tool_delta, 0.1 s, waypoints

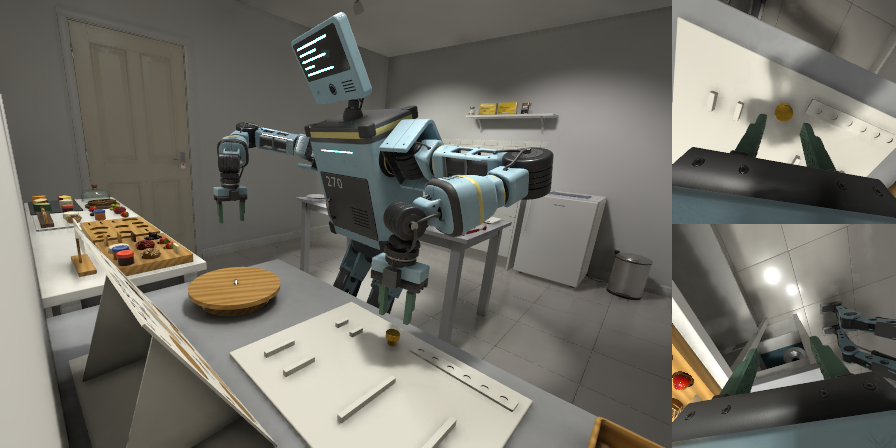R -382 299 1178, 1 100 1, 78 -1 62, 70. L 147 352 623, 0 100 0, 80 0 -61, 48. Base. Camera 1237, 1 25 97, 100 -5 0

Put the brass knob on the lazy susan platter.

L500499525500500490500 B500499500
